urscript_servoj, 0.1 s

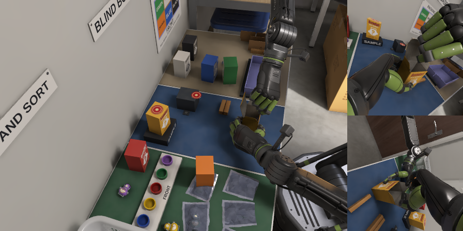R joints 108 40 -113 117 75 -33 -10, 469 -45 121, 47 -3 -88, 3 100 -2, 11, tips 17 28 107, 18 65 107, 7 44 74, -10 40 66, -21 39 60. L joints 41 29 -53 88 104 -40 7, 476 -40 46, -38 -80 -46, -87 48 -12, 47, tips 15 -15 124, 21 -78 125, 4 -77 126, -12 -75 122, -27 -74 109. Torso joints 351. Base. Camera 731 528 789, -1 -66 -75, -99 10 -7
servoj([1.8936, 0.6933, -1.9807, 2.0424, 1.3042, -0.5710, -0.1702]) # right
rq_move(225) # right
set_thumb([0.017, 0.028, 0.107]) # right
set_index([0.018, 0.065, 0.107]) # right
set_middle([0.007, 0.044, 0.074]) # right
set_ring([-0.010, 0.040, 0.066]) # right
set_little([-0.021, 0.039, 0.060]) # right
servoj([0.7156, 0.5089, -0.9222, 1.5321, 1.8191, -0.6952, 0.1242]) # left
rq_move(129) # left
set_thumb([0.015, -0.015, 0.124]) # left
set_index([0.021, -0.078, 0.125]) # left
set_middle([0.004, -0.077, 0.126]) # left
set_ring([-0.012, -0.075, 0.122]) # left
set_little([-0.027, -0.074, 0.109]) # left
set_torso([0.351])
set_base([0.000, 0.000, 0.0000])

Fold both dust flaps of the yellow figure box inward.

servoj([1.8686, 0.6796, -1.9396, 2.1192, 1.0120, -0.7050, 0.1699]) # right
rq_move(224) # right
set_little([-0.021, 0.039, 0.059]) # right
servoj([0.7160, 0.5083, -0.9220, 1.5308, 1.8194, -0.6956, 0.1242]) # left
rq_move(168) # left
set_thumb([0.015, -0.021, 0.123]) # left
set_index([0.021, -0.076, 0.125]) # left
set_middle([0.004, -0.075, 0.125]) # left
set_ring([-0.012, -0.073, 0.122]) # left
set_base([0.000, 0.000, -0.0002])
